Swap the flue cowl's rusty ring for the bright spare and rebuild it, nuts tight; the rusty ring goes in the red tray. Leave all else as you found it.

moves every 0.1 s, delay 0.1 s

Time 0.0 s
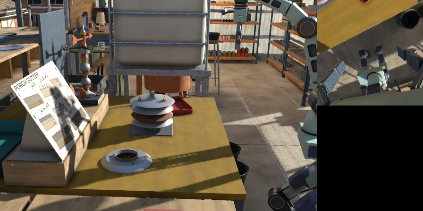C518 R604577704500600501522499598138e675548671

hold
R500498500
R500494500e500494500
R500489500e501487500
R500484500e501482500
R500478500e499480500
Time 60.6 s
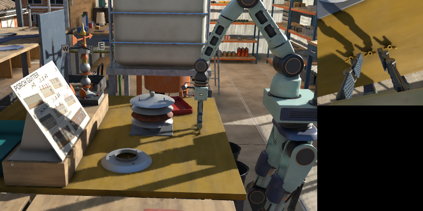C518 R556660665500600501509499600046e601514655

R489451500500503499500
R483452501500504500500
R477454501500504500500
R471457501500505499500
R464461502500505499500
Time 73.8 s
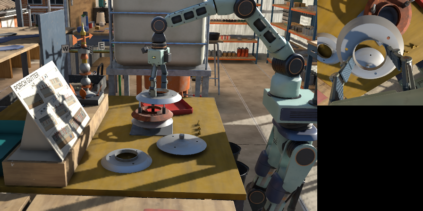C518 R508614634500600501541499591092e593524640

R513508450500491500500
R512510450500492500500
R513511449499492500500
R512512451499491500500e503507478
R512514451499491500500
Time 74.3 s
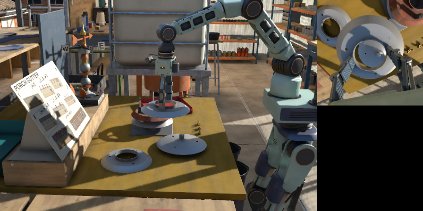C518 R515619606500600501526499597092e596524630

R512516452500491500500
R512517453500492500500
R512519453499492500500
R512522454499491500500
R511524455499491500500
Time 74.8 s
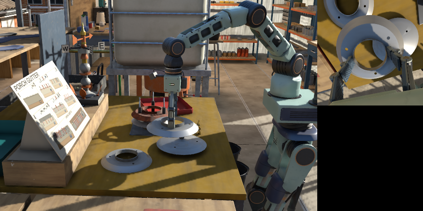C518 R522629580500600501510499600092e597531618

R511526457500492500500
R510529459500493500500
R510533462499494500500
R508537469499496500500
R506537477499497500500
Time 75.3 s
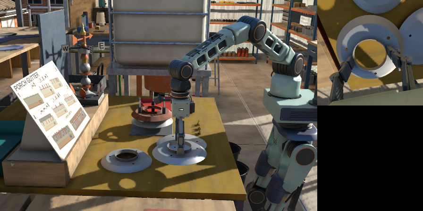C518 R528646558501600501496499600092e595544606

R503530487
R501521495
R500509500500500501500
hold
hold
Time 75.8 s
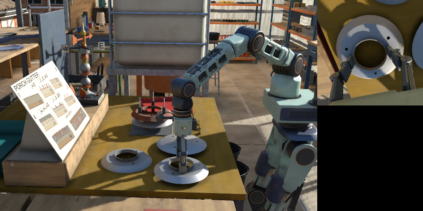C518 R529658553500600501494499600092e593554601

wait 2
R500499500
R500501500
R500505500
R500508500
R500509500
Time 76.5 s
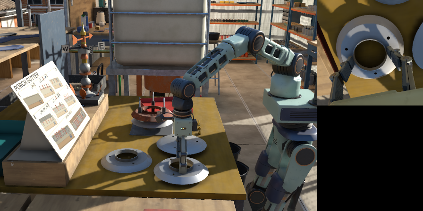C518 R529659553500600501494499600092e593554601

R500508500
R500506500
R500505501
hold
R500506501500500500518
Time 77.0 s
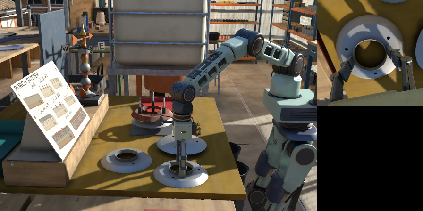C518 R529662553500600501494499600092e592556601

hold
hold
hold
R501501500
hold
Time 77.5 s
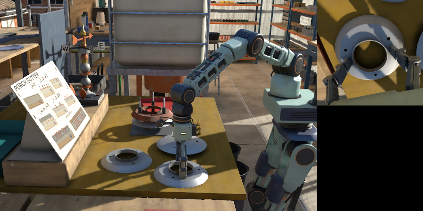C518 R528663553500600501494499600110e592556601

R501497499
R501489499
R498481504501500500494
R495475511
R491473522500500500484
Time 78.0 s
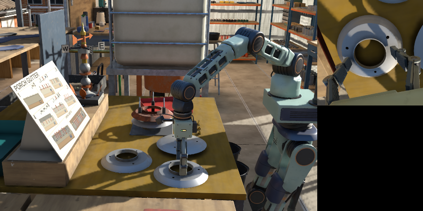C518 R529659553500600501494499600109e593554601

R487472533
R484474541500501500485
R482476543
R482479544500501500485
R482479546500502500500
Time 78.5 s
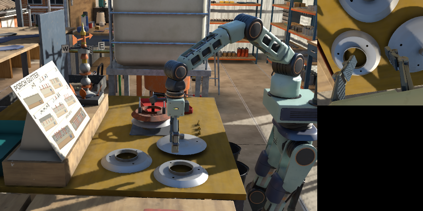C518 R521645571499600501495499600084e592542611

R482481545500502499485
R482481545
R481482545501501500486
R482483546501502500500
R481483546500502500485
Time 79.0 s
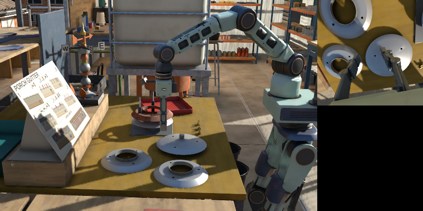C518 R511634596500600501498499600058e589535624

R481484547
R481485547500501500485e493500518
R481486546501502500500
R481488547501502500500
R481489548
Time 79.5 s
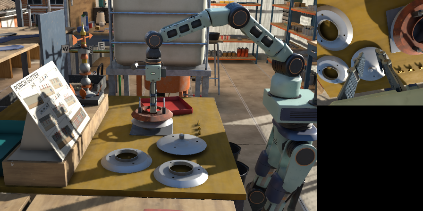C518 R501626621500600501501499600033e585534635

R481490549500501500500
R481491548500502500500
R481495547
R481497547
R484501539
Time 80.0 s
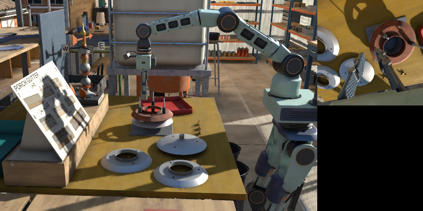C518 R490621647500600501503499600033e577540648

R489504526
R494504513
hold
R500500501
hold
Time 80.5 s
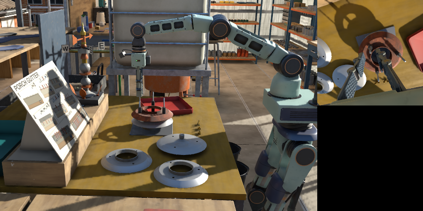C518 R485622660500600501503499600033e572547655

hold
R499508500500501501496
R500518500
R500529500
R500535500
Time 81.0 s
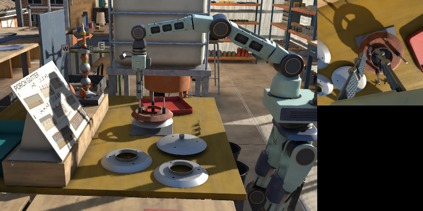C518 R485625660500600501504499600029e573547655

R500532500
R500523500
R500513500
R500507500
hold
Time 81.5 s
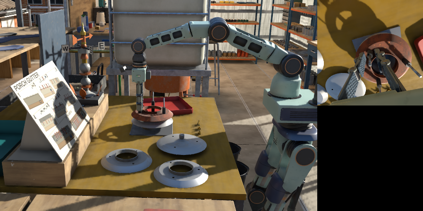C518 R485639660500600501504499600029e571550654

hold
R500500500500500500478
hold
hold
hold
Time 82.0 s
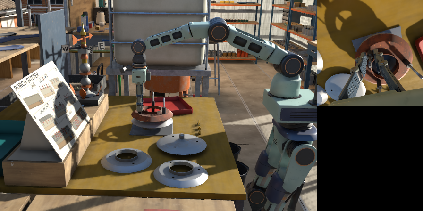C518 R485640660500600501504499600016e571551654

hold
hold
R500499500
R500492500
R500482500
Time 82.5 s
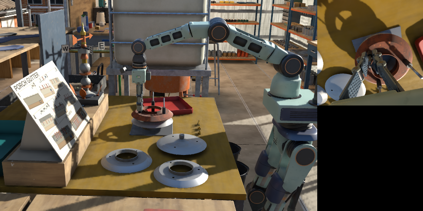C518 R485640660500600501504499600015e571551654

R500472500
R500465500
R500462500
R501463500
R502465500
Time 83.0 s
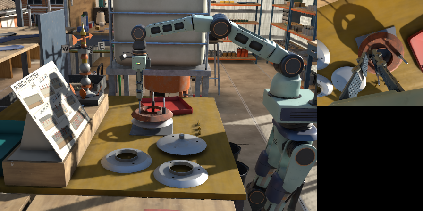C518 R485623660499600501504499600015e573546655

R506469499
R520475497
R536481495500499499500
R548490493
R554500492500499500500
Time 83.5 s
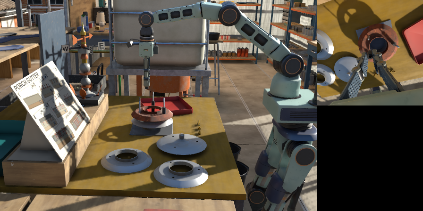C518 R496609659499600501504499600015e581533654

R553511493500499499500e542462491
R552518494500498498500
R547527494
R544533495501499499500
R539539495501499499500
